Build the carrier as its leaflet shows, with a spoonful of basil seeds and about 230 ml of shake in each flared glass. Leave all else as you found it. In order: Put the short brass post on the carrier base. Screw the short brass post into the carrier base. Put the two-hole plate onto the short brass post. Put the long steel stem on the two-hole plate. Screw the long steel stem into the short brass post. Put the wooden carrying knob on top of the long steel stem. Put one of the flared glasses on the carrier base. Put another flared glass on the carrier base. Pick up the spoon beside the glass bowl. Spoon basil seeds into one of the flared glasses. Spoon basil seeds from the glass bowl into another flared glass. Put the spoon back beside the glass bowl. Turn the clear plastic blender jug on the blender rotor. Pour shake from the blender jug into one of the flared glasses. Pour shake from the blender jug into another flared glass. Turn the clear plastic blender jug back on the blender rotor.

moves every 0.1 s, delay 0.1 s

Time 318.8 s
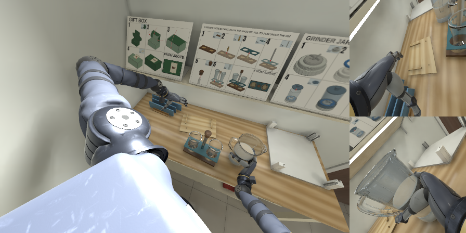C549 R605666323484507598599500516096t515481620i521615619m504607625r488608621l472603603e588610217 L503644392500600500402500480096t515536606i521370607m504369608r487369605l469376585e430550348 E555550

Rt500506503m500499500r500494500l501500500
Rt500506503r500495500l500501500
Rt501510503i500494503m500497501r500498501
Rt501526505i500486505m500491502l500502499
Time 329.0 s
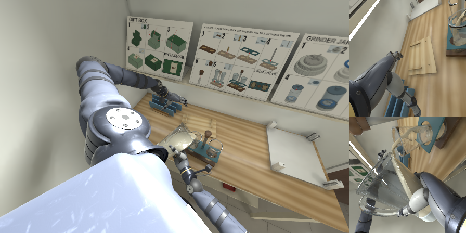C549 R502638322439450561510571569096t514492624i520611621m503607625r487606621l471606601e571621214 L503645392500600500402500480096t515536606i521370607m504369608r487369605l469376585e431550348 E555550

hold
hold
hold
hold
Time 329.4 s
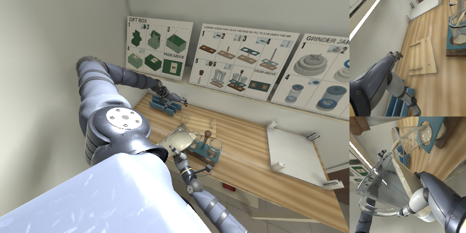C549 R502638322439450561510571569096t514492624i520611621m503607625r487606621l471606601e571621214 L503645392500600500402500480096t515536606i521370607m504369608r487369605l469376585e431550348 E555550

hold
hold
hold
hold
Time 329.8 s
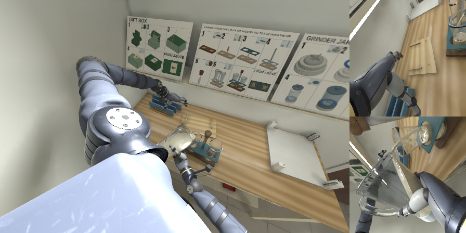C549 R502638322439450561510571569096t514492624i520611621m503607625r487606621l471606601e571621214 L503645392500600500402500480096t515536606i521370607m504369608r487369605l469376585e431550348 E555550

R499497500500500501500
R500496500499500502500
R500496500
hold
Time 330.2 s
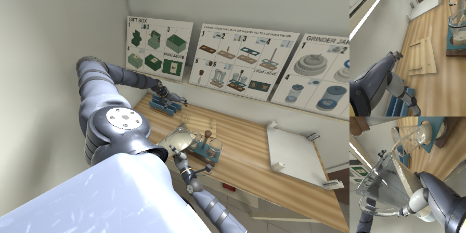C549 R502637322439449561509572569096t514492624i520611621m503607625r487606621l471606601e571621214 L503645392500600500402500480096t515536606i521370607m504369608r487369605l469376585e431550348 E555550

hold
hold
hold
hold
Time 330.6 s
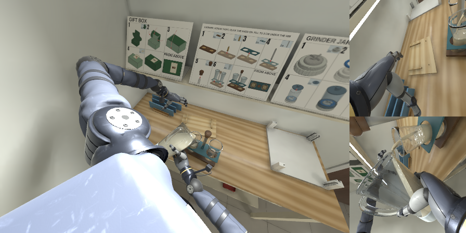C549 R502637322439449561509572569096t514492624i520611621m503607625r487606621l471606601e571621214 L503644392500600500402500480096t515536606i521370607m504369608r487369605l469376585e431550348 E555550

R500497500500500501500
R500496500
R500495500499500502500
hold
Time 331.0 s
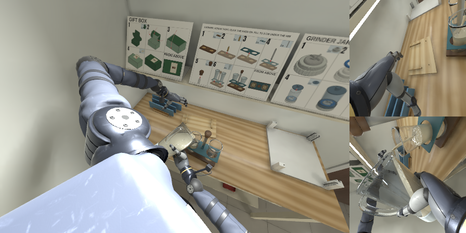C549 R502637322440449562508573568096t514492624i520611621m503607625r487606621l471606601e571621214 L503645392500600500402500480096t515536606i521370607m504369608r487369605l469376585e431550348 E555550

R500496499499500502500
R500496499499500502500
hold
hold
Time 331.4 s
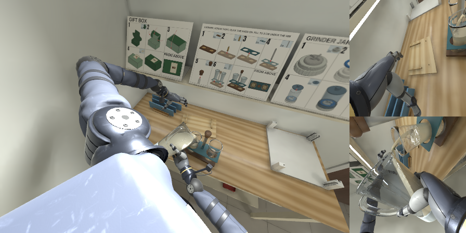C549 R502636322441448562506574567096t514492624i520611621m503607625r487606621l471606602e571621213 L503644392500600500402500480096t515536606i521370607m504369608r487369605l469376585e431550348 E555550

hold
hold
hold
hold
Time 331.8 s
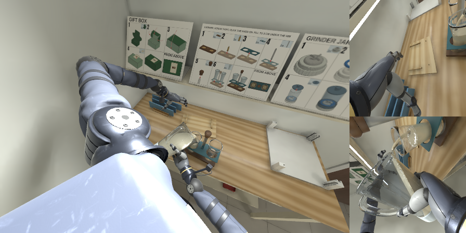C549 R502636322441448562506574567096t514492624i520611621m503607625r487606621l471606602e571621213 L503645392500600500402500480096t515536606i521370607m504369608r487369605l469376585e431550348 E555550

hold
hold
hold
hold
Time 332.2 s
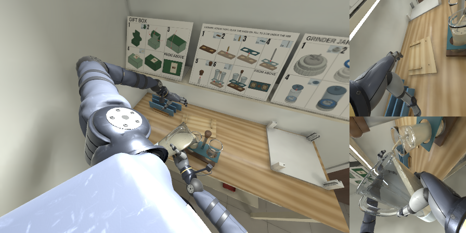C549 R502636322441448562506574567096t514492624i520611621m503607625r487606621l471606602e571621213 L503644392500600500402500480096t515536606i521370607m504369608r487369605l469376585e431550348 E555550

hold
hold
hold
hold
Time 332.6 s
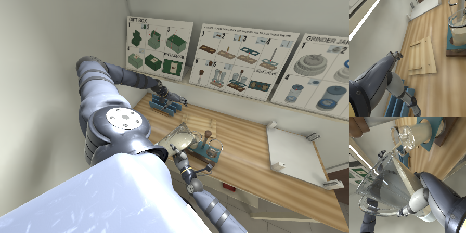C549 R502636322441448562506574567096t514492624i520611621m503607625r487606621l471606602e571621213 L503644392500600500402500480096t515536606i521370607m504369608r487369605l469376585e431550348 E555550

hold
hold
hold
hold
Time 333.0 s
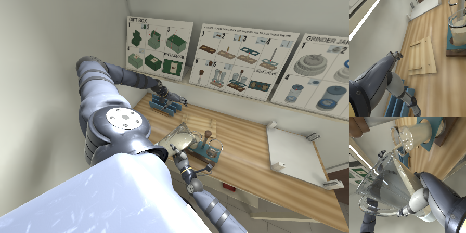C549 R502636322441448562506574567096t514492624i520611621m503607625r487606621l471606602e571621213 L503644392500600500402500480096t515536606i521370607m504369608r487369605l469376585e431550348 E555550

R499502500502500497500
R499506500503500494500
R499507499504500493500
R499507499504500493500
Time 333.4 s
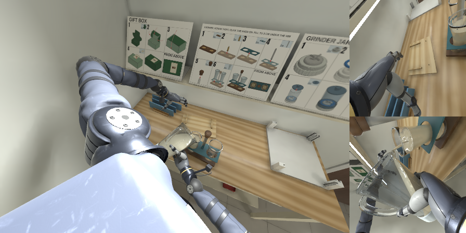C549 R502638322438450560512570570096t514492624i520611621m503607625r487606621l471605602e571621214 L503644392500600500402500480096t515536606i521370607m504369608r487369605l469376585e431550348 E555550

R499507499504500492500
R500507499503500493500
R500504499502500496500
R500500500
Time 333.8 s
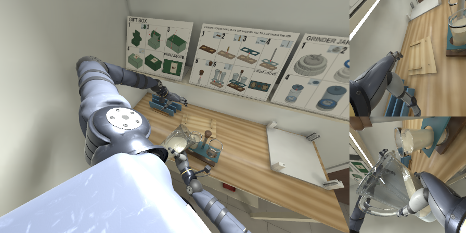C549 R501642321433454558518565574096t514492624i520611621m503607625r487606621l471606602e571620216 L503644392500600500402500480096t515536606i521370607m504369608r487369605l469376585e431550348 E555550

hold
hold
hold
hold
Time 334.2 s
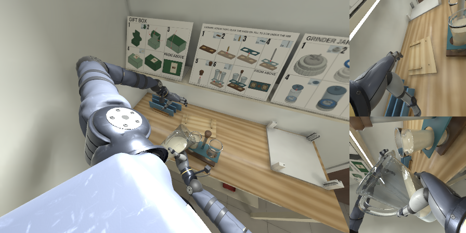C549 R501642322433454558518565574096t514492624i520611621m503607625r487606621l471606602e571620216 L503644392500600500402500480096t515536606i521370607m504369608r487369605l469376585e431550348 E555550

hold
hold
hold
hold
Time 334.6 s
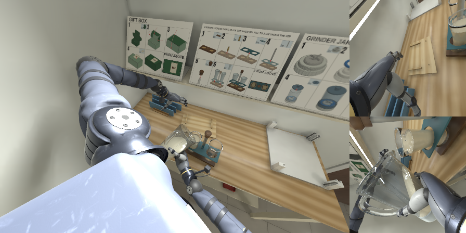C549 R501642322433454558518565574096t514492624i520611621m503607625r487606621l471606602e571620216 L503644392500600500402500480096t515536606i521370607m504369608r487369605l469376585e431550348 E555550

hold
hold
hold
hold
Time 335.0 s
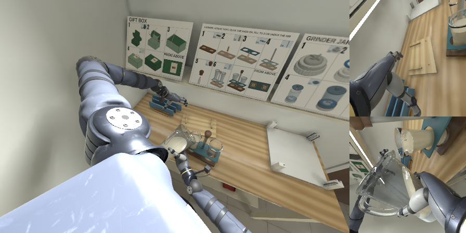C549 R501642322433454558518565574096t514492624i520611621m503607625r487606621l471606602e571620216 L503644392500600500402500480096t515536606i521370607m504369608r487369605l469376585e431550348 E555550

hold
hold
hold
hold
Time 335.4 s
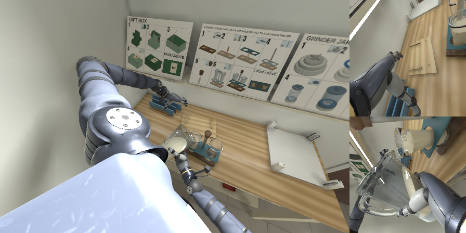C549 R501642322433454558518565574096t514492624i520611621m503607625r487606621l471606602e571620216 L503644392500600500402500480096t515536606i521370607m504369608r487369605l469376585e431550348 E555550

hold
hold
hold
hold
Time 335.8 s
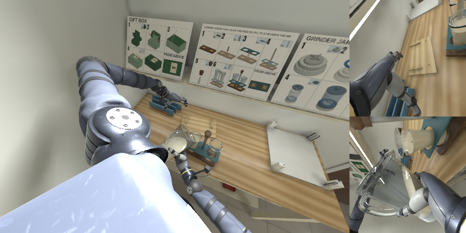C549 R501642322433454558518565574096t514492624i520611621m503607625r487606621l471606602e571620216 L503644392500600500402500480096t515536606i521370607m504369608r487369605l469376585e431550348 E555550

hold
hold
hold
hold
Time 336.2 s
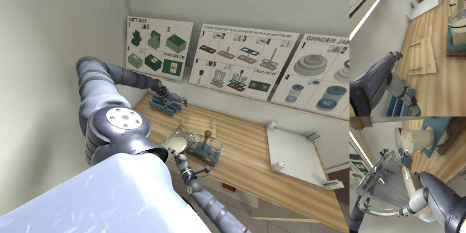C549 R501642322433454558518565574096t514492624i520611621m503607625r487606621l471606602e571620216 L503644392500600500402500480096t515536606i521370607m504369608r487369605l469376585e431550348 E555550

hold
hold
hold
hold
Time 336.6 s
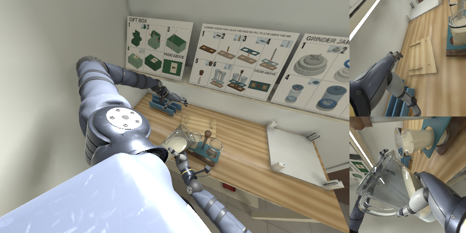C549 R501642322433454558518565574096t514492624i520611621m503607625r487606621l471606602e571620216 L503644392500600500402500480096t515536606i521370607m504369608r487369605l469376585e431550348 E555550

hold
hold
hold
hold
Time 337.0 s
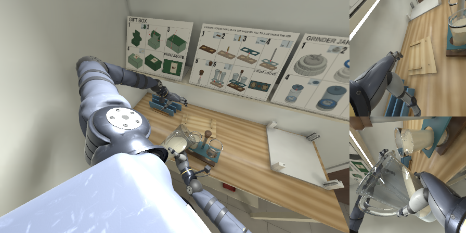C549 R501642322433454558518565574096t514492624i520611621m503607625r487606621l471606602e571620216 L503644392500600500402500480096t515536606i521370607m504369608r487369605l469376585e431550348 E555550

hold
hold
hold
hold
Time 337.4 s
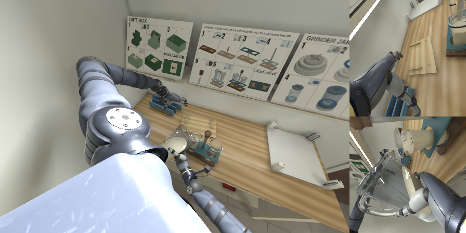C549 R501642322433454558518565574096t514492624i520611621m503607625r487606621l471606602e571620216 L503644392500600500402500480096t515536606i521370607m504369608r487369605l469376585e431550348 E555550

hold
hold
R500496500499500502500
R500494500498500504500
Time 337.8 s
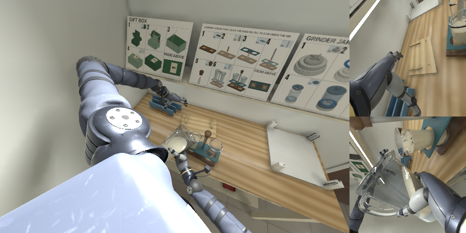C549 R501642322433453558518566573096t514492624i520611621m503607625r487606621l471606602e571620216 L503644392500600500402500480096t515536606i521370607m504369608r487369605l469376585e431550348 E555550

R500492500497500506500
R500490499497500507500
R500489499497500507500
R500490500497500507500
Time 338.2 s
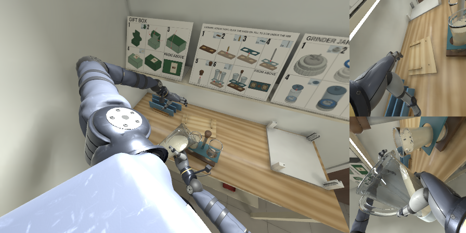C549 R502639322438450560511570570096t514492624i520611621m503607625r487606621l471605602e571621214 L503644392500600500402500480096t515536606i521370607m504369608r487369605l469376585e431550348 E555550

R500491500497500506500
R500492500498500505500
R500494500498500503500
R500495500499500502500
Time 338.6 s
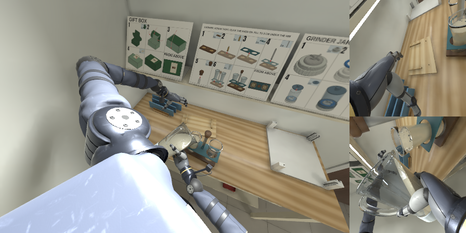C549 R502636322441448562506574567096t514492624i520611621m503607625r487606621l471605602e571621213 L503644392500600500402500480096t515536606i521370607m504369608r487369605l469376585e431550348 E555550

hold
R500497499500500501500
hold
hold
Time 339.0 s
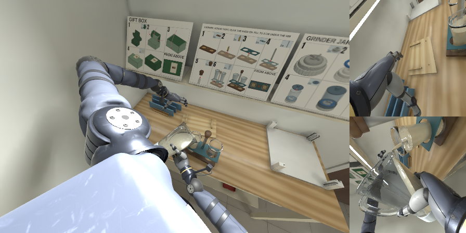C549 R502636322442448562506574567096t514492624i520611621m503607625r487606621l471605602e571621213 L503644392500600500402500480096t515536606i521370607m504369608r487369605l469376585e431550348 E555550

hold
hold
hold
hold
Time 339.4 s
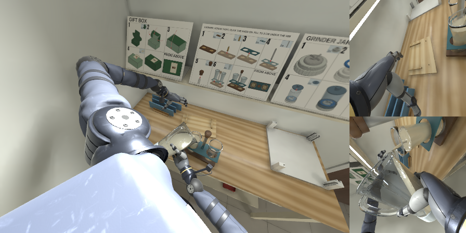C549 R502636322442448562506574567096t514492624i520611621m503607625r487606621l471605602e571621213 L503644392500600500402500480096t515536606i521370607m504369608r487369605l469376585e431550348 E555550

hold
hold
R499499500500500499500
R499501500501500498500
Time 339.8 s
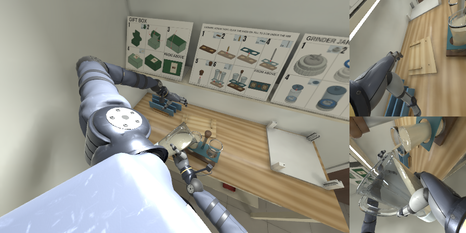C549 R502636322441448562506574567096t514492624i520611621m503607625r487606621l471605602e571621213 L503644392500600500402500480096t515536606i521370607m504369608r487369605l469376585e431550348 E555550

R499504500503500496500
R500507499504500493500
R499508499504500492500
R499508500504500492500
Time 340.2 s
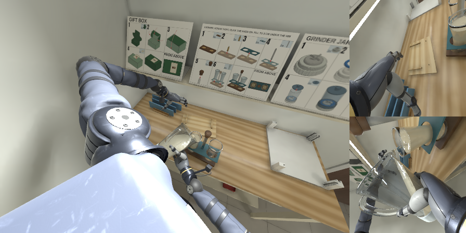C549 R501640322436451559514569571096t514492624i520611621m503607625r487606621l471605602e571620215 L503645392500600500402500480096t515536606i521370607m504369608r487369605l469376585e431550348 E555550

R499505500503500493500
R500504499501500496500
R500501499501500498500
hold
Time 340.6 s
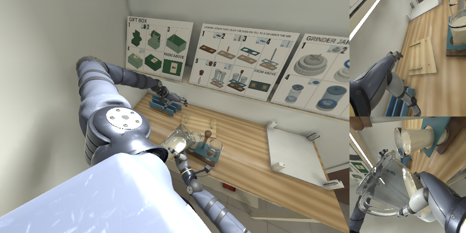C549 R501642321433454558518566573096t514492624i520611621m503607625r487606621l471606602e571620216 L503644392500600500402500480096t515536606i521370607m504369608r487369605l469376585e431550348 E555550

hold
hold
hold
hold
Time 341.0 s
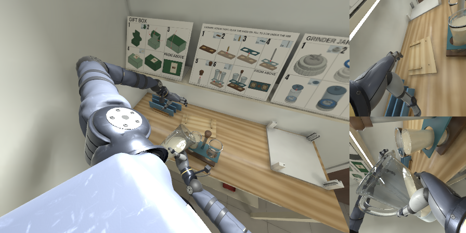C549 R501642322433454558518566573096t514492624i520611621m503607625r487606621l471605602e571620216 L503644392500600500402500480096t515536606i521370607m504369608r487369605l469376585e431550348 E555550

hold
hold
hold
hold
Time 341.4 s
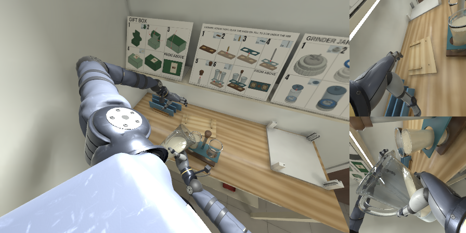C549 R501642322433454558518566573096t514492624i520611621m503607625r487606621l471605602e571620216 L503644392500600500402500480096t515536606i521370607m504369608r487369605l469376585e431550348 E555550

hold
hold
hold
hold
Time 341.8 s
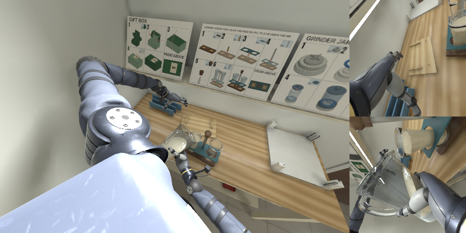C549 R501642322433454558518566573096t514492624i520611621m503607625r487606621l471605602e571620216 L503644392500600500402500480096t515536606i521370607m504369608r487369605l469376585e431550348 E555550

hold
R499499500500500500500
R499500499501500498500
R499500499503500495500
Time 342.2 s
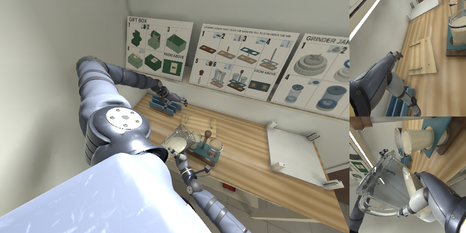C549 R501642322432454558519565574096t514492624i520611621m503607625r487606621l471605602e570620216 L503644392500600500402500480096t515536606i521370607m504369608r487369605l469376585e431550348 E555550

R499501499504500493500
R499502499504500491500
R499503497505500490500i500473507r501493502
R500503492505500491500
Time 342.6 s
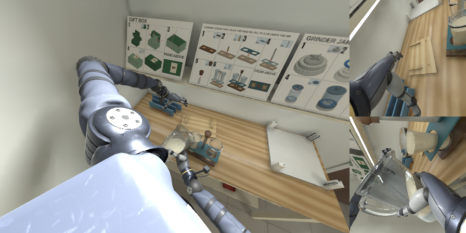C549 R501644320426461554528555578096t514492624i520611621m503607625r487606622l471605602e570620216 L503644392500600500402500480096t515536606i521370607m504369608r487369605l469376585e431550348 E555550

R502503485504500494500
R506502477503499497500
R511500471503497499500
R518499469503493500500
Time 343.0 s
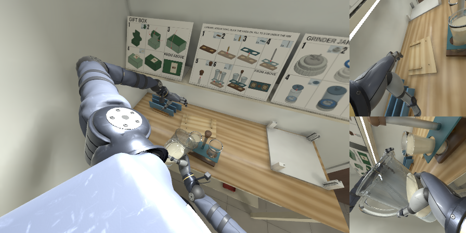C549 R503646312423462551529551581096t513491623i520611621m503606625r487605622l471605602e575620210 L503644392500600500402500480096t515536606i521370607m504369608r487369605l469376585e431550348 E555550

R523498470503490500500
R527497473502487500500
R528496475502485499500
R529496478502485500500
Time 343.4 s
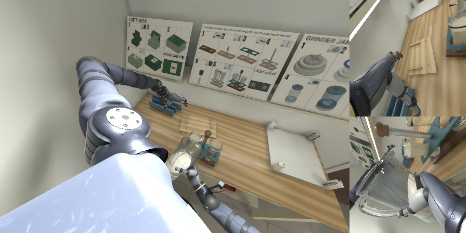C549 R514645299415462536515548587096t513491623i520611621m503606625r487605622l471605602e592609211 L503644392500600500402500480096t515536606i521370607m504369608r487369605l469376585e430550348 E555550

R528495481501486501500e526472508
R531494485499486502500e523473509
R534494488497485502500
R537494491497485502500
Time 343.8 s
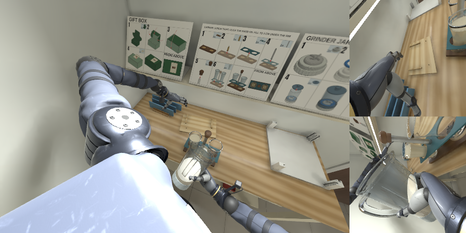C549 R527644292410460518496549587096t513491623i520611621m503606625r487605622l471605602e602597216 L503644392500600500402500480096t515536606i521370607m504369608r487369605l469376585e430550348 E555550

R536495494496485502500e510477513
R534497496496484501500e504483514
R531498496496485500500
R525498498495486500500
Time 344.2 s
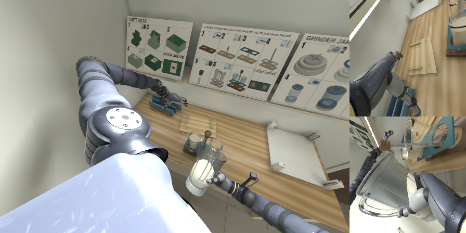C549 R541643288409460499476553581096t513491623i520611621m503606625r487605622l471605602e604589222 L503644392500600500402500480096t515536606i521370607m504369608r487369605l469376585e430550348 E555550

R520497500493488501500
R515495502492491502500
R511495502491493503500
R508495501492494503500e497500505
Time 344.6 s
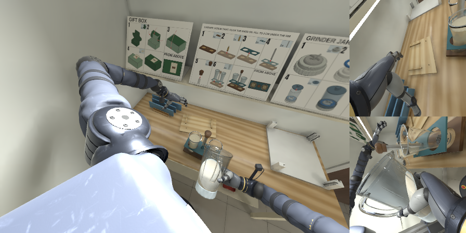C549 R549642288411456490462562568096t513491623i520611621m503606625r487605622l471605602e603586228 L503644392500600500402500480096t515536606i521370607m504369608r487369605l469376585e430550348 E555550

R507495501493495502500e499502502
R505496500495497502500
R502497500497498501500
R500498500
